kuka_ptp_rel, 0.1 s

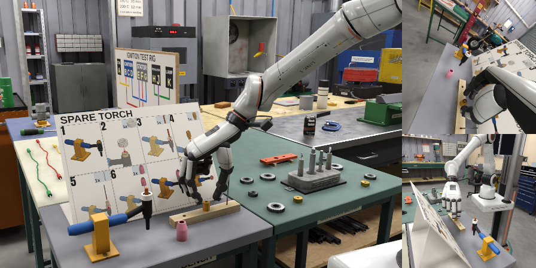R joints -28 10 118 38 44 -98, 460 347 64, 0 0 -100, 19 98 0, 28, tips 21 41 177, 33 91 178, 9 91 178, -14 57 94, -30 55 85. Torso joints 462. Base. Camera -367 674 459, 91 -34 -25, -35 -94 1

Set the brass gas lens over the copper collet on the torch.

PTP_REL {A1 0.01, A2 0.58, A3 0.24, A4 1.02, A5 -0.60, A6 -0.91}
GRIP(28.3)
